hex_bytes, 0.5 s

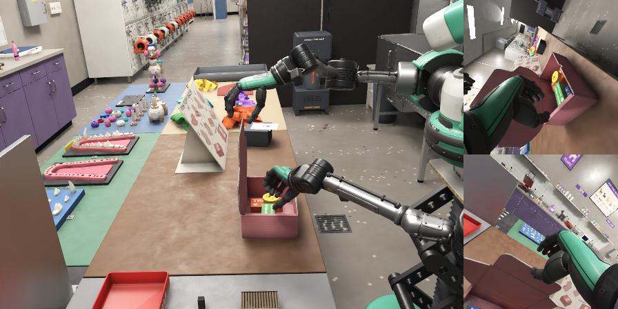R 7 340 1037, -37 93 3, -92 -38 6, 38, tips 15 21 124, 21 73 125, 4 73 125, -13 74 122, -28 76 109. L 92 550 941, -50 83 26, -10 24 -96, 32, tips 15 -24 124, 21 -71 125, 4 -70 125, -12 -71 121, -27 -73 109. Base. Camera 1476, -2 40 92, 100 5 0

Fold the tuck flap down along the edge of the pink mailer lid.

81F6C2A8C8008008009C78008008008008008008008008008008008008008008009968C0A2C800800800AC7800800800800800800800800800800800800800800800800800800
